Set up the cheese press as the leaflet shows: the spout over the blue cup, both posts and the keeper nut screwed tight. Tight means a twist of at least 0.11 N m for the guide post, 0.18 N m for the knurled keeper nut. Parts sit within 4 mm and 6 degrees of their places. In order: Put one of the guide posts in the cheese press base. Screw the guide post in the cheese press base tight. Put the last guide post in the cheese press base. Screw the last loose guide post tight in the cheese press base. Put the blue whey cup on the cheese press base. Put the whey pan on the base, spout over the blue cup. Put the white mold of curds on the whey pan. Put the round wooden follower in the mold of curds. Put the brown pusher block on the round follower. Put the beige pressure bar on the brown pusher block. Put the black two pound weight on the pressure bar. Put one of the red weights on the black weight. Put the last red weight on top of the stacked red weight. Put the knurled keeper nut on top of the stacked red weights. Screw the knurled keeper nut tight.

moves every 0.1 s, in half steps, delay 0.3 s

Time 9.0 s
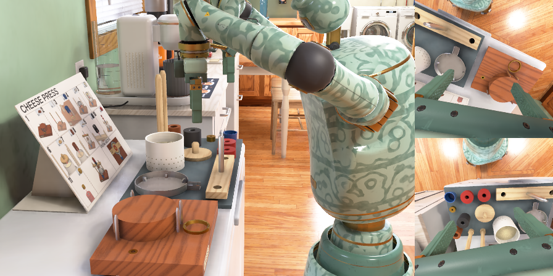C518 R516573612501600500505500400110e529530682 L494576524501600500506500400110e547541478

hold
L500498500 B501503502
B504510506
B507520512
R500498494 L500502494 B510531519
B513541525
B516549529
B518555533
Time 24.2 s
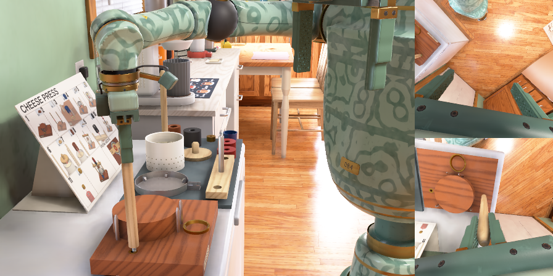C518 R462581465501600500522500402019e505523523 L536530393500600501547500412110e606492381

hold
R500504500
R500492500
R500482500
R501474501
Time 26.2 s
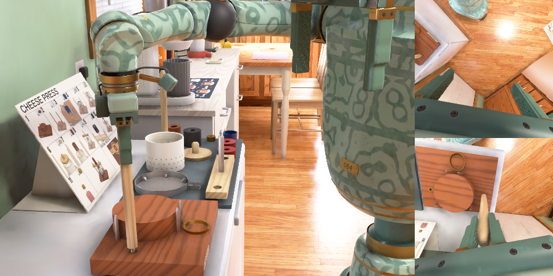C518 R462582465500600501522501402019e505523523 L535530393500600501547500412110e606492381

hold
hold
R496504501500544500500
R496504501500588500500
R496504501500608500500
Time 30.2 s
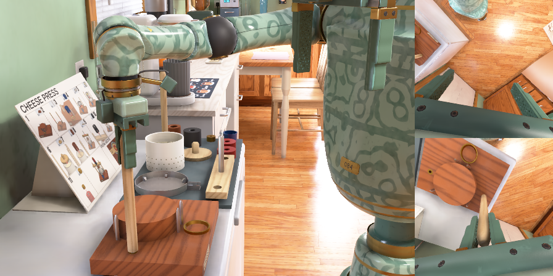C518 R463583465499600501551501414019e505533523 L536530393500600501547500412110e606492381

R503496500500392500500
R501498501500390500500
R499500501499390501500
R499498501499390501500
R501498501500390500500
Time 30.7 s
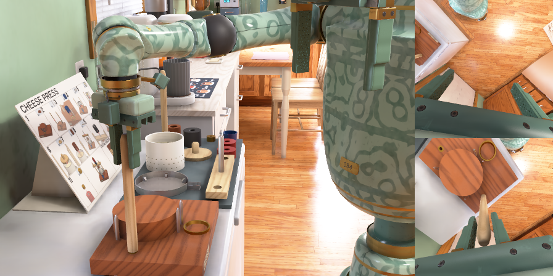C518 R463583465500600501587500450028e505531523 L536530393500600501547500412110e606492381

R503498500500388500500
R500500500500388500500
R499498501499390501500
R500498500499390501500
R501500501500390500500
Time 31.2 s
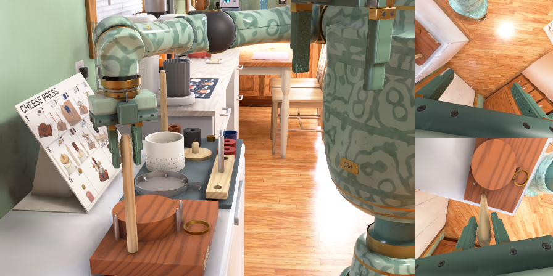C518 R463583465500600501588500547028e505529523 L535530393500600501547500412110e606492381

R501500501500390500500
R500498500500390500500
R499498501500388500500
R500498500499388499500e503502500
R500500500497390500500
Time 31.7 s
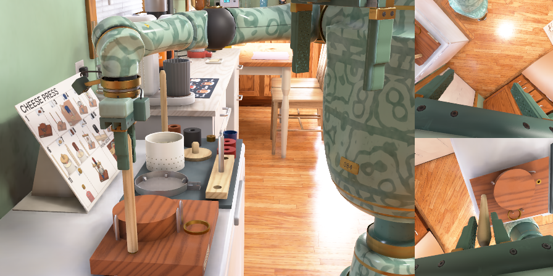C518 R462584465500600501507499600028e505527524 L535530393500600501547500412110e606492381

R500500500499390501500
R501498501499390501500
R501498501500390500500
R499500501500390500500
R500500500500390500500
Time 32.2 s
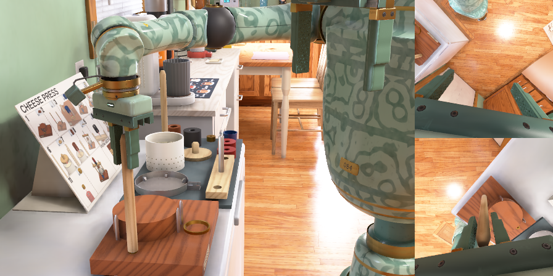C518 R462584465500600500419500559028e505526523 L535530393500600501547500412110e606492381

R500498500500390500500
R501498501499388501500
R501498501497388500500
R500500503500390500500
R500500500500390500500
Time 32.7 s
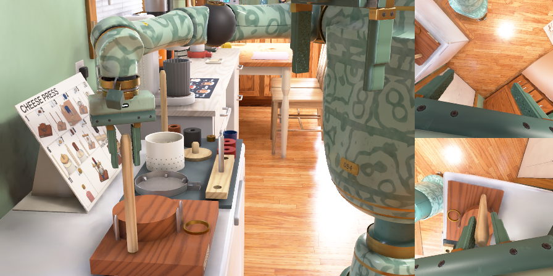C518 R462584465500600501407500463028e505525523 L535530393500600501547500412110e606492381

R501498499500390500500
R500498500500390500500
R501498501500396500500
R501500501500434500500
R501500501500476500500
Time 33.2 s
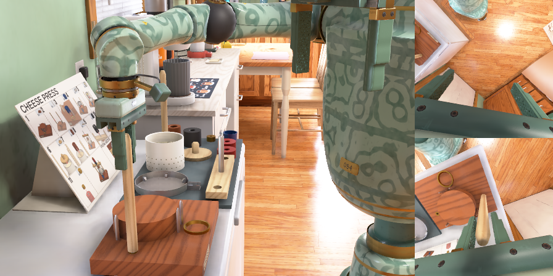C518 R462584465500600500482500402028e505524523 L535530393500600501547500412110e606492381

hold
R501498501500500500500
R501498501500500500472
R503498500
R504496501500508500500
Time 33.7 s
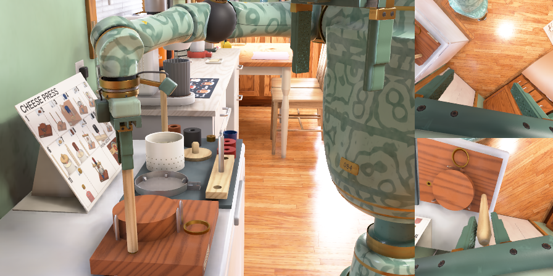C518 R462584465500600501531501405028e505523523 L535530393500600501547500412110e606492381

R504496501500546500500
R504496501500586500500
R504496501500606500500
R506496500500610500500e497508500
R506496500500612500500
